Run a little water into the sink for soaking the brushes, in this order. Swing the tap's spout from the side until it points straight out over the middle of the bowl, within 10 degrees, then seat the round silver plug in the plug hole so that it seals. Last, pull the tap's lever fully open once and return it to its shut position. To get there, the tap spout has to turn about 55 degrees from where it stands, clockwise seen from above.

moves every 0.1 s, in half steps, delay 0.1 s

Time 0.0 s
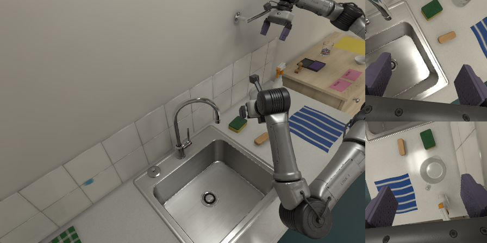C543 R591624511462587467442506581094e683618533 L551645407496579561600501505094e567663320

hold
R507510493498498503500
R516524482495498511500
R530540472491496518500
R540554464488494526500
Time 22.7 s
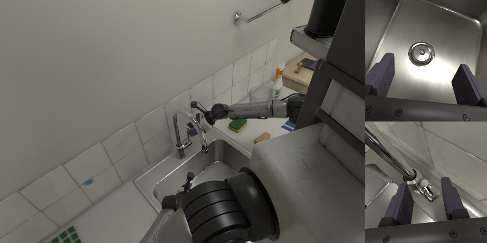C543 R484701443418557500503505600042e591648408 L490727376550562560577500436090e441669278

R473522502501500498460 L478458474505502496500
R485512502501500498462 L491480485
L498492496501500498500
hold
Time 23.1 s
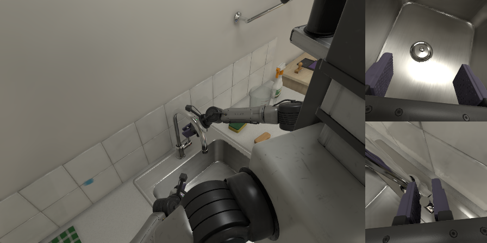C543 R481703444418557500503504600012e585649405 L488723373551560561576500435090e436664275

hold
hold
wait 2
R504500493504500505500
R508500491512500510500
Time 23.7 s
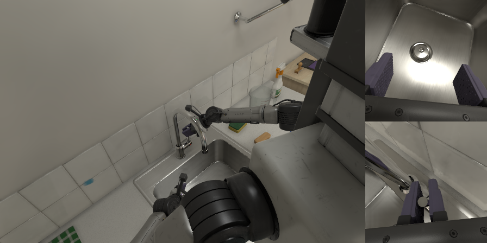C543 R481703443418557501503503600012e586649405 L488723373551560561576500435090e436664275

R511498486518500516500
R512500484520500517500
R513500483521500518500
R513502483521500518500 L498500499
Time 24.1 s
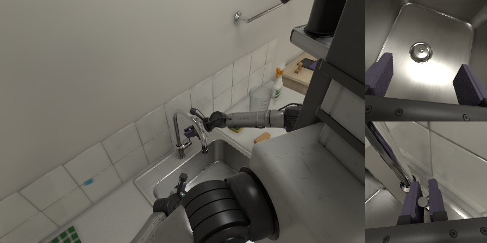C543 R483703441411546508504489599012e594656403 L488723373552560561576500435090e436664275

R515504481521500518500
R515504481521500518500
R513506480521500518500
R512506481521500518500
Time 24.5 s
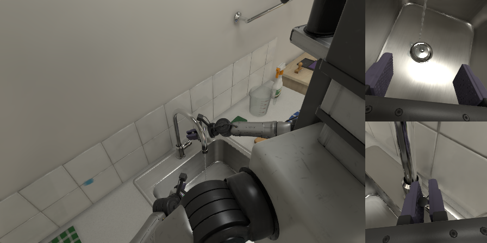C543 R486704438406529516507472596012e599667394 L488723373552560561576500435090e436664275

R512508481521500518500
R513508483521500518500
R513510483520500517500
R512510484520500517500
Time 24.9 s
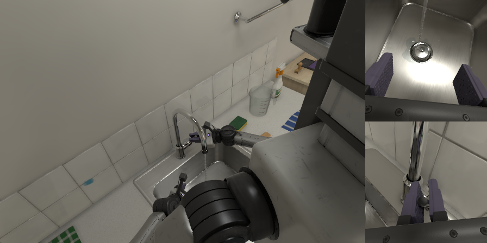C543 R488705435403515519511460591012e597678380 L488723373551560561576500435090e436664275

R510510485516500512500
R508508488511500509500
hold
hold
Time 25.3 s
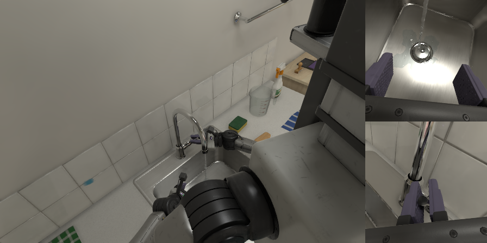C543 R489705435402508519513455588012e594680374 L488722374551560561576500435090e436664275

hold
R506508490
R506508490504502500500
R504504493498502496500
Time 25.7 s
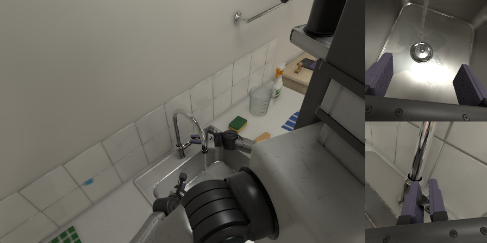C543 R489705435402508519513455588012e594680374 L488722374551560561576500435090e436664275

R499502497490502489500
R493496503483500482500
R490494508475498479500
R489492510472498480500
